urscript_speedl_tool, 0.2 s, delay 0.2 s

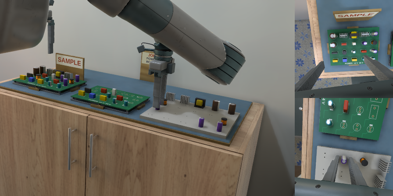R 73 398 1175, 0 100 0, 43 0 90, 30. L -454 278 1424, 0 100 0, 94 0 -33, 128. Base. Camera 446, 2 31 95, 100 -8 0

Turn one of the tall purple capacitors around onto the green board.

speedl(in_tool([-0.001, -0.002, 0.000, 0.00, 0.00, 0.00]), a=5) # right
rq_move(230) # right
speedl(in_tool([0.000, 0.000, 0.000, 0.00, 0.00, 0.00]), a=5) # left
rq_move(0) # left
set_base([0.000, 0.000, 0.00])
